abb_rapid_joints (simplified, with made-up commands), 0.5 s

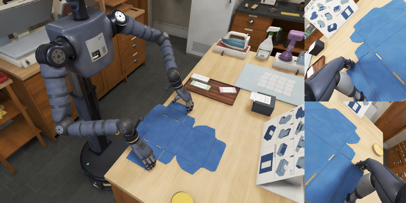R joints 15 23 -22 99 15 -76 24, 530 -218 902, -13 0 -99, 99 -1 -13, 96, tips 15 -12 123, 21 106 124, 4 108 125, -13 107 122, -28 104 102. L joints 49 46 -77 98 33 -60 61, 533 210 902, -13 0 -99, -99 1 13, 96, tips 15 12 123, 21 -106 124, 4 -108 125, -13 -107 122, -28 -104 102. Torso joints 846. Base. Camera 870 -669 1799, -39 62 -68, 85 52 -1
T_ROB_R: MoveAbsJ [14.9,23.0,-21.7,98.5,15.0,-76.3,24.3], v10, fine, tool0;
T_ROB_R: g_MoveTo 96.0;
T_ROB_R: Set_thumb [14.9,-12.0,123.1];
T_ROB_R: Set_index [21.1,106.2,124.0];
T_ROB_R: Set_middle [3.9,108.0,124.8];
T_ROB_R: Set_ring [-12.5,106.7,121.6];
T_ROB_R: Set_little [-28.2,104.4,102.2];
T_ROB_L: MoveAbsJ [48.6,46.4,-76.8,97.9,33.1,-59.9,61.4], v10, fine, tool0;
T_ROB_L: g_MoveTo 96.0;
T_ROB_L: Set_thumb [15.0,12.0,123.1];
T_ROB_L: Set_index [21.1,-106.2,124.0];
T_ROB_L: Set_middle [3.9,-108.1,124.8];
T_ROB_L: Set_ring [-12.5,-106.9,121.5];
T_ROB_L: Set_little [-28.1,-104.4,102.2];
Set_torso [846.4];
Set_base [0.0,0.0,0.0];

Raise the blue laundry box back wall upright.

T_ROB_R: MoveAbsJ [5.3,26.3,-20.3,110.7,14.0,-78.6,27.1], v150, fine, tool0;
T_ROB_R: Set_index [21.1,105.6,124.3];
T_ROB_R: Set_middle [3.9,105.0,125.8];
T_ROB_R: Set_ring [-12.6,106.7,121.6];
T_ROB_L: MoveAbsJ [44.3,52.4,-77.9,110.2,28.0,-63.3,68.3], v150, fine, tool0;
T_ROB_L: Set_index [21.1,-105.6,124.2];
T_ROB_L: Set_middle [3.9,-104.9,125.9];
